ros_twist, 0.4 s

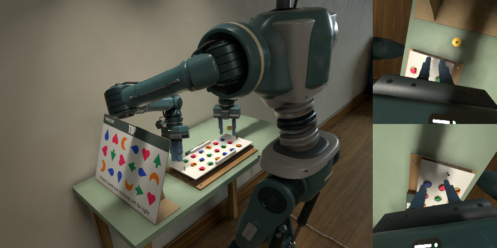R 342 -132 81, 0 1 -100, -89 -45 0, 44. L 346 173 90, -27 28 -92, 96 4 -27, 21. Base. Camera -374 764 628, 68 -62 -40, -70 -71 -9

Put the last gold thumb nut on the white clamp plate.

right_twist: {linear: {x: 0.132, y: -0.186, z: 0.000}, angular: {x: -0.01, y: -0.01, z: 0.59}}
right_gripper: {position: 0.044}
left_twist: {linear: {x: -0.043, y: -0.030, z: -0.014}, angular: {x: 0.00, y: -0.03, z: 0.51}}
left_gripper: {position: 0.021}
cmd_vel: {linear: {x: 0.000, y: 0.000}, angular: {z: 0.000}}
